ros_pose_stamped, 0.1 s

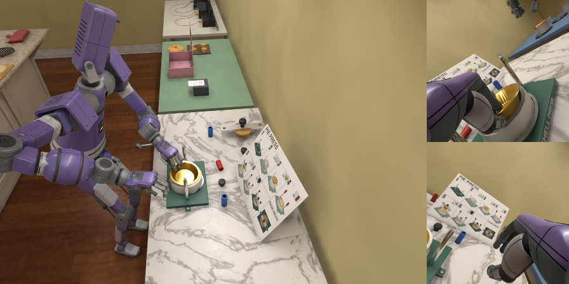R 452 -358 1064, 42 6 -90, 89 13 43, 31, tips 15 24 124, 21 70 125, 4 70 125, -13 70 121. L 435 -111 930, 37 -19 -91, -78 46 -42, 1, tips 15 -36 124, 21 -52 126, 4 -51 125, -12 -54 122. Base. Camera 764 -1008 1920, -12 74 -66, 99 15 -1
right_pose: {position: {x: 0.4518, y: -0.3584, z: 1.0644}, orientation: {x: 0.639, y: 0.737, z: 0.166, w: 0.143}}
right_gripper: {position: 0.0315}
right_thumb: {thumb_x: 0.0148, thumb_y: 0.0236, thumb_z: 0.1242}
right_index: {index_x: 0.0213, index_y: 0.0702, index_z: 0.1252}
right_middle: {middle_x: 0.0040, middle_y: 0.0699, middle_z: 0.1250}
right_ring: {ring_x: -0.0126, ring_y: 0.0701, ring_z: 0.1213}
left_pose: {position: {x: 0.4347, y: -0.1108, z: 0.9298}, orientation: {x: -0.485, y: 0.847, z: -0.180, w: 0.117}}
left_gripper: {position: 0.0010}
left_thumb: {thumb_x: 0.0153, thumb_y: -0.0356, thumb_z: 0.1240}
left_index: {index_x: 0.0209, index_y: -0.0521, index_z: 0.1262}
left_middle: {middle_x: 0.0041, middle_y: -0.0511, middle_z: 0.1253}
left_ring: {ring_x: -0.0122, ring_y: -0.0543, ring_z: 0.1224}
base: {forward: 0.0000, left: 0.0000, turn_left: 0.000}

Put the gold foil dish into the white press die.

right_pose: {position: {x: 0.4518, y: -0.3585, z: 1.0641}, orientation: {x: 0.639, y: 0.737, z: 0.167, w: 0.143}}
right_gripper: {position: 0.0316}
right_thumb: {thumb_x: 0.0145, thumb_y: 0.0234, thumb_z: 0.1239}
right_index: {index_x: 0.0215, index_y: 0.0709, index_z: 0.1257}
right_middle: {middle_x: 0.0040, middle_y: 0.0700, middle_z: 0.1250}
left_pose: {position: {x: 0.4331, y: -0.1100, z: 0.9284}, orientation: {x: -0.486, y: 0.848, z: -0.179, w: 0.114}}
left_gripper: {position: 0.0031}
left_thumb: {thumb_x: 0.0153, thumb_y: -0.0331, thumb_z: 0.1240}
left_index: {index_x: 0.0209, index_y: -0.0555, index_z: 0.1266}
left_middle: {middle_x: 0.0041, middle_y: -0.0536, middle_z: 0.1253}
left_ring: {ring_x: -0.0122, ring_y: -0.0570, ring_z: 0.1224}
base: {forward: -0.0001, left: -0.0001, turn_left: 0.000}
